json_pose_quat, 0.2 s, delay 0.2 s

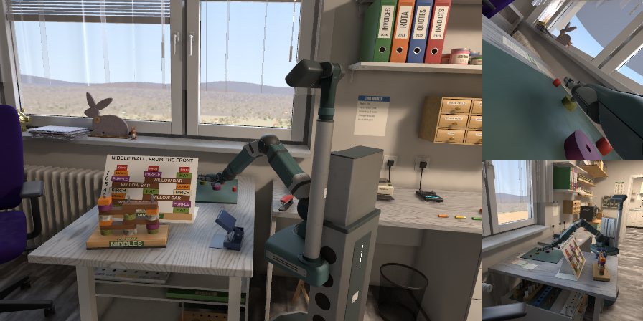R 804 -68 753, 43 -5 -90, 90 -10 43, 15, tips 56 104 74, 27 144 96, 2 124 121. Base. Camera -547 1021 1341, 69 -69 -23, -70 -71 4
{"arm": {"position": [0.804, -0.068, 0.753], "rotation": [0.167, 0.725, 0.652, 0.146], "gripper": 0.015, "thumb": [0.056, 0.104, 0.074], "index": [0.027, 0.144, 0.096], "middle": [0.002, 0.124, 0.121]}, "base": [0.000, 0.000, 0.000]}

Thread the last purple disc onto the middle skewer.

{"arm": {"position": [0.783, -0.069, 0.751], "rotation": [0.162, 0.729, 0.649, 0.144], "gripper": 0.012, "thumb": [0.055, 0.104, 0.074], "index": [0.027, 0.143, 0.097], "middle": [0.001, 0.119, 0.123]}}
